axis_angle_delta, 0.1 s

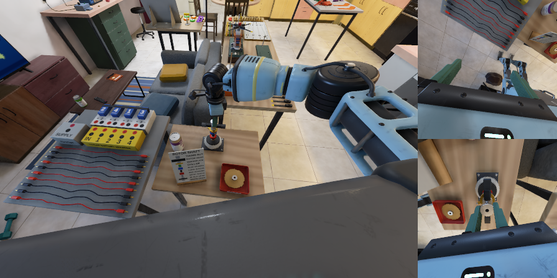R 581 -104 188, 0 0 -100, 100 -5 0, 26. L 308 429 510, 0 0 -100, 0 -100 0, 110. Base. Head -9 55. Camera 169 -12 653, 57 -9 -82, -16 -99 0

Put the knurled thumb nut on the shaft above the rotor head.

right position: 0.0 0.2 -0.2; rotation: -0.02 0.00 -1.00 28.3; gripper: 1.4
left position: 0.1 0.0 0.0; rotation: -0.57 0.81 -0.14 0.1
base: 0.0 0.0 0.0
